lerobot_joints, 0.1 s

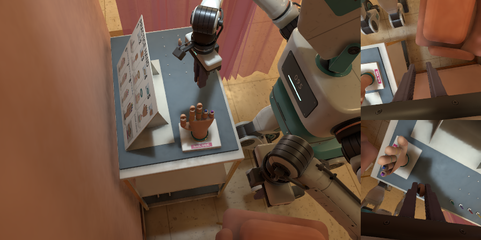R joints 128 25 -101 88 -56 97 45, 434 -99 1008, 0 0 -100, 29 -96 0, 17. L joints 135 57 -100 105 121 -110 -132, 370 283 1020, -1 1 -100, 6 100 1, 25. Torso joints 216. Base. Camera 594 403 1742, -8 -45 -89, -98 20 -1
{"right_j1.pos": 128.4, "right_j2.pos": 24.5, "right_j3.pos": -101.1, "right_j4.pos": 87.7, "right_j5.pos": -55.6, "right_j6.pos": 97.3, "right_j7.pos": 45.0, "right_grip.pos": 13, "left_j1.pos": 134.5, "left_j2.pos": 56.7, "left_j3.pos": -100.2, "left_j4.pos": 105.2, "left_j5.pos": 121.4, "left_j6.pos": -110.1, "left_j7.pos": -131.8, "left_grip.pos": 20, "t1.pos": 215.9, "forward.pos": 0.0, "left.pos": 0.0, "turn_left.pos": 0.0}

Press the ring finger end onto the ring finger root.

{"right_j1.pos": 131.4, "right_j2.pos": 16.1, "right_j3.pos": -101.0, "right_j4.pos": 78.3, "right_j5.pos": -51.4, "right_j6.pos": 99.7, "right_j7.pos": 58.3, "right_grip.pos": 6, "left_j1.pos": 134.5, "left_j2.pos": 56.8, "left_j3.pos": -100.2, "left_j4.pos": 105.2, "left_j5.pos": 121.4, "left_j6.pos": -110.1, "left_j7.pos": -131.8, "left_grip.pos": 20, "t1.pos": 215.9, "forward.pos": 0.0, "left.pos": 0.0, "turn_left.pos": 0.0}
